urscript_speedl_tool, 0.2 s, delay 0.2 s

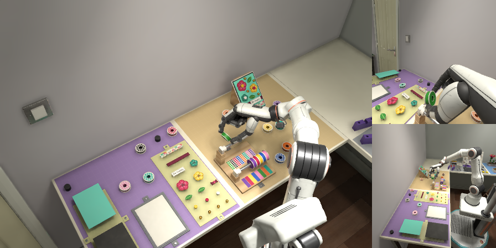R 167 1183 932, -56 79 -25, -74 -34 58, 24, tips 21 36 176, 22 98 178, 9 64 89, -15 61 80, -31 60 73. Base. Camera 2147, 0 77 64, 100 0 0

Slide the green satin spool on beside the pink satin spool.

speedl(in_tool([-0.139, -0.161, -0.114, -0.12, 0.32, 0.28]), a=5)
rq_move(238)
set_thumb([0.000, 0.000, 0.000])
set_index([0.000, 0.000, 0.000])
set_middle([0.000, 0.000, 0.000])
set_ring([0.000, 0.000, 0.000])
set_little([0.000, 0.000, 0.000])
set_base([0.000, 0.000, 0.00])
